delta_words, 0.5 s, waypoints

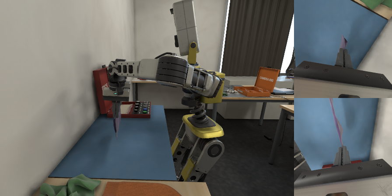R -155 280 863, -8 100 -1, -99 -8 -8, 2. L -142 279 684, -8 100 0, -99 -8 -8, 2. Base. Camera 466, 0 28 96, 100 0 0

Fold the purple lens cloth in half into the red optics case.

R left 1 away 2 close 2 L away 1 tipaway 0 close 2 B480503342
